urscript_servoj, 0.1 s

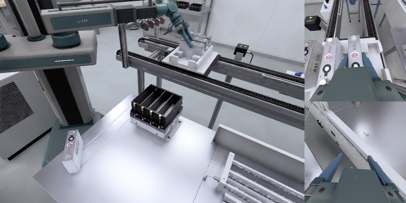R joints 0 21 21 0 -45 -1, 659 -167 260, 70 0 -71, 1 -100 0, 80. L joints 102 87 103 38 -66 -63, 45 870 256, 47 51 -72, 73 -68 0, 40. Torso joints 656. Camera 983 409 690, -73 17 -67, 21 98 2
servoj([-0.0006, 0.021, 0.021, 0.0065, -0.7937, -0.0094]) # right
rq_move(0) # right
servoj([1.7715, 0.087, 0.103, 0.6612, -1.1567, -1.0948]) # left
rq_move(128) # left
set_torso([0.656])

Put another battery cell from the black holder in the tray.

servoj([-0.0003, 0.021, 0.021, 0.0065, -0.7910, -0.0096]) # right
servoj([1.7718, 0.087, 0.103, 0.6606, -1.1579, -1.0945]) # left
rq_move(64) # left
set_torso([0.655])
